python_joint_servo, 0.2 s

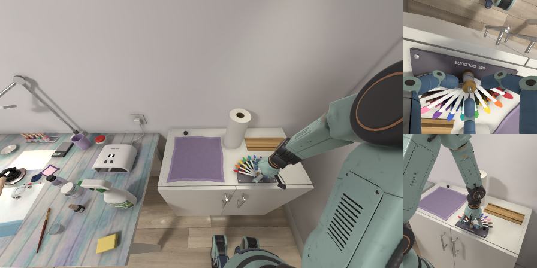R joints 13 21 129 28 21 -118, 354 -57 43, 7 12 -99, 18 97 13, 40, tips 0 -28 133, 24 14 132, -24 14 133. Torso joints 253. Base. Camera 51 215 697, 65 4 -76, 6 -100 0
arm.servo_j([0.233, 0.370, 2.256, 0.484, 0.363, -2.064])
arm.gripper.move(0.040)
arm.move_thumb(0.000, -0.028, 0.133)
arm.move_index(0.024, 0.014, 0.132)
arm.move_middle(-0.024, 0.014, 0.133)
torso.move(0.253)
base.move(0.000, 0.000, 0.000)

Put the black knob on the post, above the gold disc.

arm.servo_j([0.231, 0.337, 2.256, 0.447, 0.392, -2.023])
arm.move_middle(-0.025, 0.013, 0.133)
